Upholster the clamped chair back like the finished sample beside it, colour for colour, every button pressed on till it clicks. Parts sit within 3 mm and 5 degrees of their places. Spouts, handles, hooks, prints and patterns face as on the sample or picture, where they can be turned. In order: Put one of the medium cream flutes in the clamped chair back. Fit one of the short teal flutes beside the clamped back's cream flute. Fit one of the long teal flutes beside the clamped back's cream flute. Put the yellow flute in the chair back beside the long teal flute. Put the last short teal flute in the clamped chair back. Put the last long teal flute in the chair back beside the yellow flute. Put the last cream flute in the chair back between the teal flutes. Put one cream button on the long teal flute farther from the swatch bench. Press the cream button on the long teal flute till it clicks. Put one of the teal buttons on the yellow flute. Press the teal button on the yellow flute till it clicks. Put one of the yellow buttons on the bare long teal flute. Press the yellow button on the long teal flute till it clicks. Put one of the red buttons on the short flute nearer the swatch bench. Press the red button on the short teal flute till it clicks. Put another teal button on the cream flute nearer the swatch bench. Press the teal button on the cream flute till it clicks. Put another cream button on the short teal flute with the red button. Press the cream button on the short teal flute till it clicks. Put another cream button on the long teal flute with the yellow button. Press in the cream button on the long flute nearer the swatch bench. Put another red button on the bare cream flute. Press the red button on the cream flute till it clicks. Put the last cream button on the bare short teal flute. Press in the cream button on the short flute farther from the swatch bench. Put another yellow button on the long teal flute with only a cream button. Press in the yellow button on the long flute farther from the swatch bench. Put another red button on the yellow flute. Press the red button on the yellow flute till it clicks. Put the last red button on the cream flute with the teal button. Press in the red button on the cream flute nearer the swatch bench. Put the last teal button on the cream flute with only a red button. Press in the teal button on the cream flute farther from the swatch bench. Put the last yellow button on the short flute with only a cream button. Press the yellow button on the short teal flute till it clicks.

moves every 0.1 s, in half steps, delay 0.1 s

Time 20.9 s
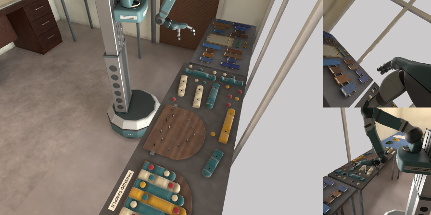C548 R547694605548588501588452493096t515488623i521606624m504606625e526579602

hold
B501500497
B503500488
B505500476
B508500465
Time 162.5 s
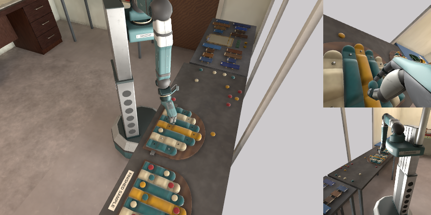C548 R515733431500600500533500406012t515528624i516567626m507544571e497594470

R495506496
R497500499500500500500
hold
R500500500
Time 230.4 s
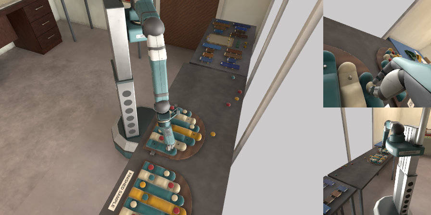C548 R512738391500600500524500403002t515534624i516557625m506544574e490611465

R499534505t500506499i500495499m500500497
R499534505m500500497
Rm500500497
hold
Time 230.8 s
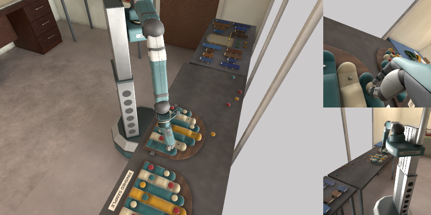C548 R512738391500600499524499403003t515532624i516556625m506544569e490613465

R499532505t501509498i501495498m500500498
R499518505t500505499i500499499m500500499
R499500505t500496500i499508500m500500502
R498484504t500489500i499514500
R503468505t500487501i499516501
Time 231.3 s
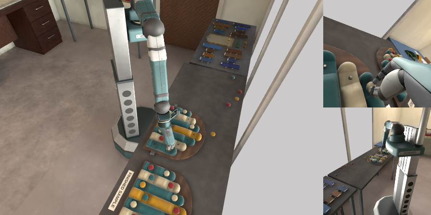C548 R512738391500600500524500403003t515533624i516558625m506544568e490611465

R532460516500494500500t500491500i500510500m500500502
R567466528500486500500t500496500i500504500m500500502
R594478539500482500500m500500502
R609486546500480500500m500500502
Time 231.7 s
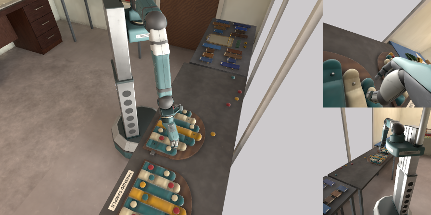C548 R519731395500600500529500404022t515521624i515573625m506544571e494604467

R614490550500478500500m500500502
R615494552500478500500m500500502
R617500551500478500500
R615504552500478500500
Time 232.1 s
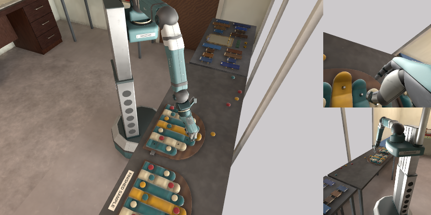C548 R543728405500600500544500410023t515520624i515573625m506544573e506602472

R616508553500480500500
R612512555502480499500
R598528550500482500500
R578546540499486498500
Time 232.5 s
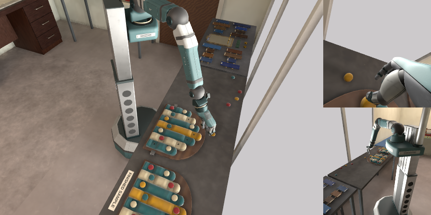C548 R567730416500600500558501418023t515520624i515573625m506544574e518605479

R548550523499492498500
R519540510
R505522504
R501508502
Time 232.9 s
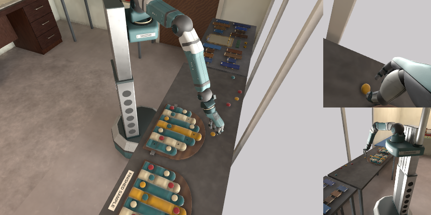C548 R578739421500600500563500423023t515520624i515573625m506544574e524616482

hold
R500500500
R500500500
R500514500
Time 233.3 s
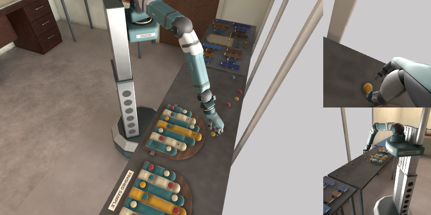C548 R578741421500600500563500423023t515520624i515573625m506544574e524617482

R500532500t500505500i500496500
R500532500
R500524500t500505500i500496500
R500512500t500504500i500496500
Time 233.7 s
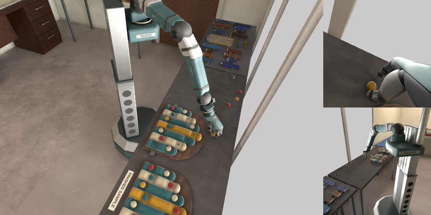C548 R578746421500600500563500423017t515525624i515570625m506544574e523623482

R500504500t500504500i500496500
Rt500504500i500496500
Rt500505500i500495500
Rt500501500i500499500
Rt500503499i500498499m500500499
Rm500500498
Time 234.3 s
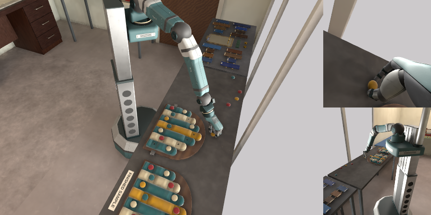C548 R579747421500600500563500423013t515527625i515567626m506544574e523624483

R498494501t500505499i500496499m500500497
R498482501
R500462500
R497446499
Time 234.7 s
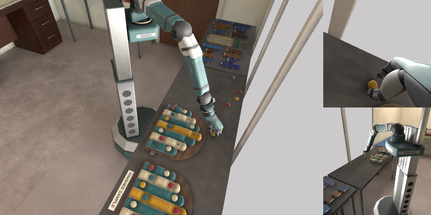C548 R578744421500600500563500423012t515528624i515567625m506544571e523622482

R479436491500504500500
R452434481501508502500
R423454470501514502500
R400480463500518500500
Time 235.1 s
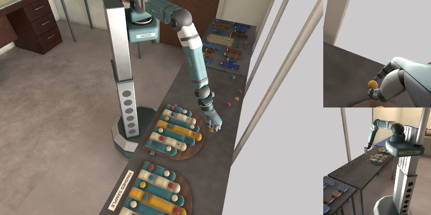C548 R571731418500600500560500420012t515528624i515567625m506544571e522608481

R392496460500520500500
R393502458501520502500
R400512463501518502500
R413518469500516500500
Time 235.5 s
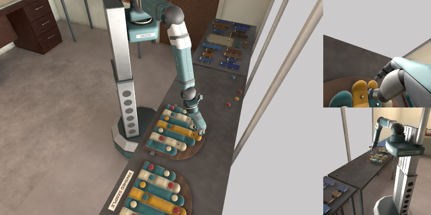C548 R549730410500600500547500412012t515528624i515567625m506544571e511602475

R442524480500510500500
R471526489500504500500
R488518495
R495506499500500500500
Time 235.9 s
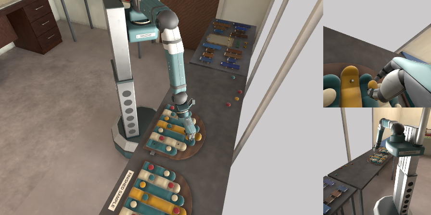C548 R539735407500600500541500409012t515528624i515567625m506544571e505605471

hold
R500498500500500500500
hold
hold
R500508500
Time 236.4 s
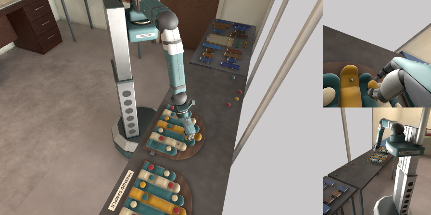C548 R538735406500600500541500409012t515528624i515567625m506544571e505606471

R501516502t500502500i500497500m500500499
R501518502t500501500i500499500m500500499
R500514500t500499500i500501500m500500501
Rt500497500i500503500m500500501
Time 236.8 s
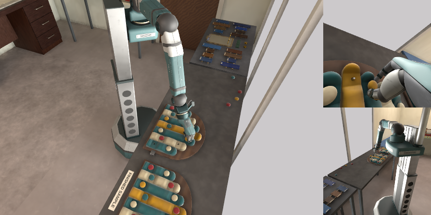C548 R538738407500600500541500409013t515528625i515567626m506544570e505609471

R500498500t500501500i500500499
R500492500t500499500i500501500
R500486500t500506500i500495500m500500503
R500488500t500506500i500491501
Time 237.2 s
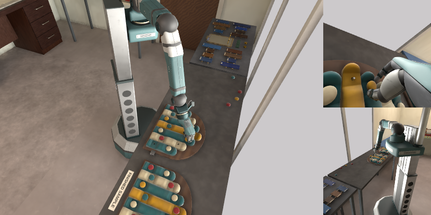C548 R538738407500600500541500409014t515527625i515568625m506544571e505609471

R500492500t500506500i500495500
Rt500502500i500496500
Rt501504499i501496499m500500499
Rt500501500i500498500m499500500
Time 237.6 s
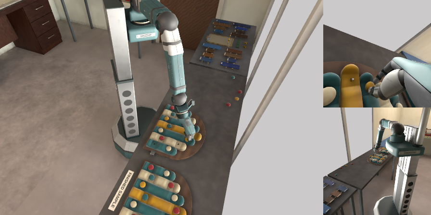C548 R538736407500600500541500409005t515533625i515561626m506544574e505607471

Rt500503499i500497499m500500499
Rt500501500i499500500m500500501
R501506502i500501500
R501516502i500501500
R500526500
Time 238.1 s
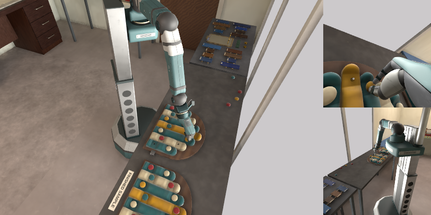C548 R538737407500600500541500409001t515535624i516559625m506544574e505607471

R498534501
R499534503t500501500
Rt500503499i500499500m500500499
Rt501507498i501495498m500500497
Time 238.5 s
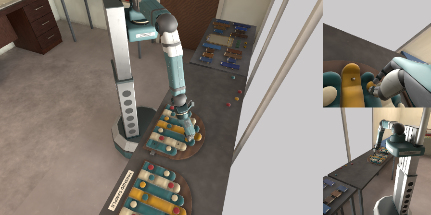C548 R539738406501600499541499409003t515534624i516559625m506544575e505610471

Rt501509498i501494498
R498530504
R499514503t500504499i500498499
R499498503t500495500i499507500m500500501
R499480503t500487501i499513501m500500502
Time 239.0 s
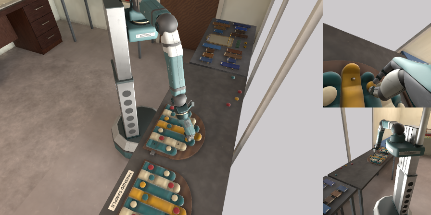C548 R539738406500600500541500409002t515534624i516559625m506544572e505609471

R504464507500498500500t500486501i499515501
R531460530500492500500t500491500i500509500
R565470557500484500500i500503500
R587482575500480500500
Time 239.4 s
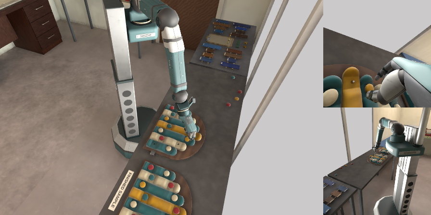C548 R541732409500600500544500410022t515521625i515573625m506544574e507602472

R594490584500478500500
R596492590500476500500
R597492592500476500500
R597496592500476500500
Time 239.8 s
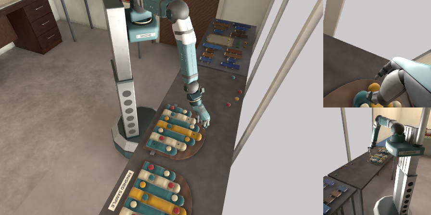C548 R560729427500600500558500419023t515521624i515573625m506544574e518597480

R597498592500476500500
R596500595500476500500
R596502595502476499500
R594504596502476499500
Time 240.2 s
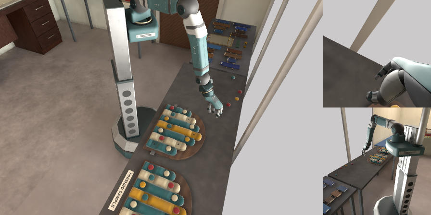C548 R581728446500600500572500431023t515521624i515573625m506544574e530596490

R593506599500476500500
R592508600500476500500
R590512596500476500500
R579528586500480500500
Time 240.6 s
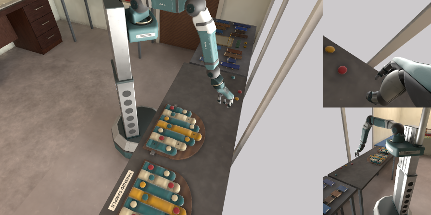C548 R600730467500600500584500445023t515521624i515573625m506544574e540599502

R563544570502484499500
R538546543
R515540519
R503524505499500498500
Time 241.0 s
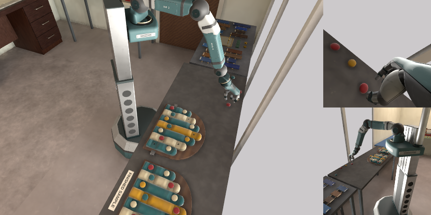C548 R614737481499600500590501455023t515521624i515573625m506544574e546609510

hold
hold
hold
R498516501500500500500
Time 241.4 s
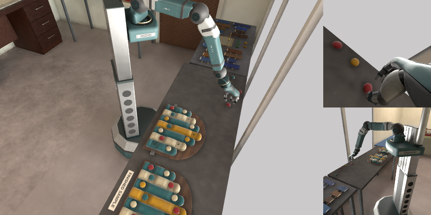C548 R614741481500600500590500456023t515521624i515573625m506544574e546612511

R499532503t500505500i500495500
R499532503
R500522500t500505500i500495500
R500512500t500504500i500495500
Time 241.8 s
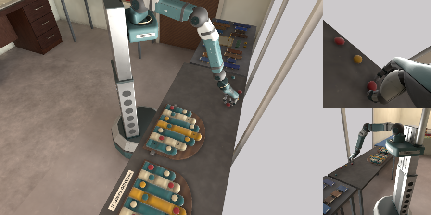C548 R614746482500600500590500456017t515525624i515569625m506544574e546617511

R500504500t500503500i500495500
Rt500503500i500495500
Rt500501500i500497499
Rm500500499
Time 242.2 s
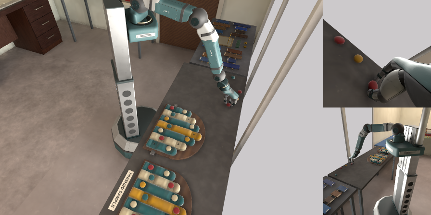C548 R614747482500600500590500456013t515527624i515567626m506544574e546618511

Rt500503499i500496499m500500498
R498500501m500500497
R498490501
R499476498
R499452498
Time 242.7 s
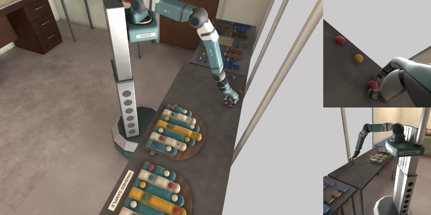C548 R614746482500600500590500456013t515527624i515566625m507544571e546617511

R494436494
R470434469500506500500
R444446438500514500500
R424466416500520500500
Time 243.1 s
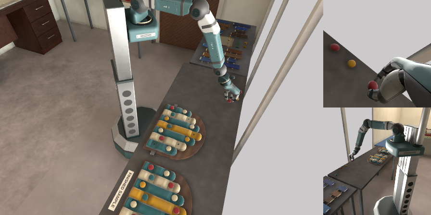C548 R612734479500600500589500454013t515527624i515565625m507544571e545605509

R415482408501522502500
R412492407501524502500
R414494406500524500500
R411496406500524500500
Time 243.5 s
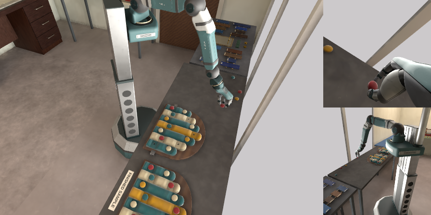C548 R594729460500600500580500440013t515527624i515565625m507544571e537597498

R409498405500524500500
R408502408498524501500
R406504409498522501500
R406508409501524502500
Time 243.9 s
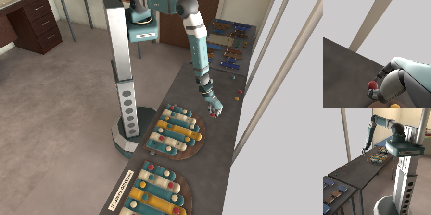C548 R575728441500600500568500427013t515527624i515565625m507544571e527596487

R405510411501524502500
R411514417498522501500
R423518429498518501500
R447522452498512501500
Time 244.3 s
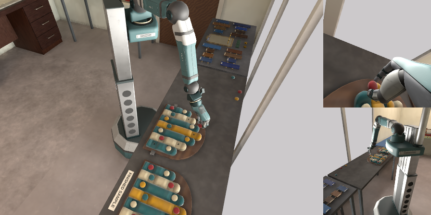C548 R556731422500600501554500416013t515527624i515565625m507544571e515599478

R472526475500506500500
R487518489
R496506498
hold
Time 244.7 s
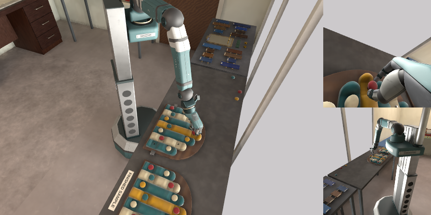C548 R549735415500600501549501413013t515527624i515565625m507544571e511605474

hold
R500506500
R500514500t500502500i501498500
R500516500t500501500i500499500
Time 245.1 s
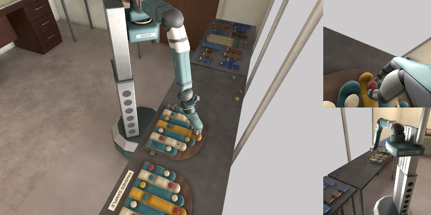C548 R548736415500600500549500413013t515527624i515565625m507544571e511605474

R500516500t500499500i500501500
Rt500497500i500503500
R501498502t500500499i500500499
R499492503t500498500i500502500
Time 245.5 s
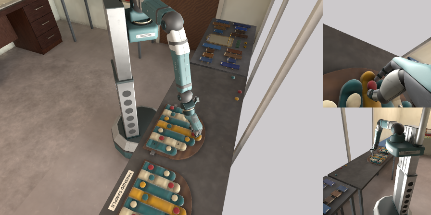C548 R549739415500600500549500413015t515526624i515567626m506544571e511608474

R500486500t500506500i500495500m500500504
R500488500t500509500i500496500
R500492500t500506501i500494500m500500503
Rt500503500i500495500
